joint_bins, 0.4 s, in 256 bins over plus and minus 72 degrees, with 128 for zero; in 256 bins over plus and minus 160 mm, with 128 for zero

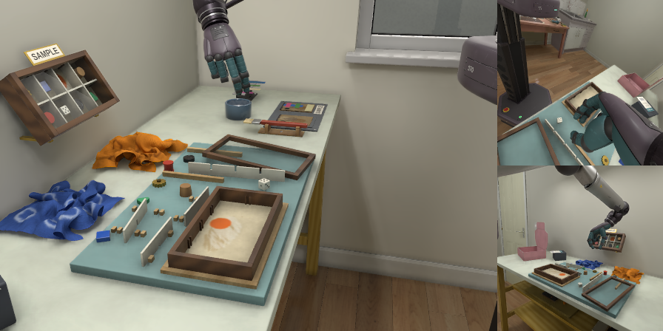R joints 45 75 5 37 14 102 -129, 480 -343 1054, -24 -1 -97, 0 100 -1, 21, tips 15 28 125, 24 64 126, 6 64 126, -10 40 66, -21 39 60. Torso joints 878. Base. Camera 603 631 1309, -13 -90 -41, -99 14 -1

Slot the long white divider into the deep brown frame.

136 128 134 147 141 91 127 47 128 128 128 128 128 128 128 129 128 128 128 128 128 128 129 128 128 128 128
